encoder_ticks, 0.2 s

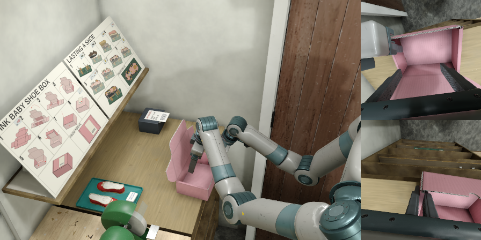R joints 23 6 -6 95 10 -93 -4, 685 -228 913, 40 8 -91, -20 98 0, 9. L joints 46 -14 -36 68 13 -95 51, 709 -128 998, 28 -14 -95, -15 97 -18, 110. Torso joints 892. Base. Camera 103 865 2159, 44 -64 -63, -84 -54 -4
2309,2116,1983,3132,2167,986,2000,9,2576,1886,1644,2825,2196,962,2628,110,892,0,0,2048

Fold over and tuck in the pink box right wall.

2308,2116,1983,3133,2166,985,2001,8,2602,1863,1657,2695,2235,1071,2605,110,891,0,0,2048
